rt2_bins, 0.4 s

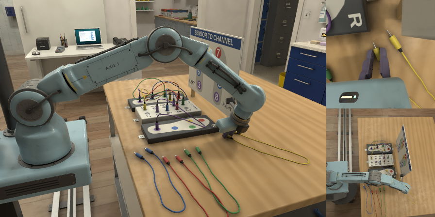R 695 -58 15, -3 42 -91, 100 9 1, 16. Base. Camera 204 -741 480, 29 87 -41, 95 -32 0

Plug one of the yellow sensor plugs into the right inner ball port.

0 129 127 128 148 131 127 164 128 128 128
